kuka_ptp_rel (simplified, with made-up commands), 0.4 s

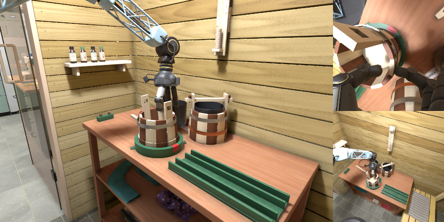R joints 23 54 -25 78 15 64 -39, 624 -488 916, -24 4 -97, 96 -16 -24, 24, tips 0 -25 158, 30 123 158, 0 22 160, -30 125 157. Torso joints 526. Camera -203 -622 1191, 94 14 -31, 14 -99 0

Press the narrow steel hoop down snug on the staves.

PTP_REL {A1 0.13, A2 0.74, A3 0.26, A4 -0.15, A5 0.15, A6 -0.67, A7 0.05}
GRIP(24.7)
SET_middle({middle_x 0.0, middle_y -0.7, middle_z 0.9})
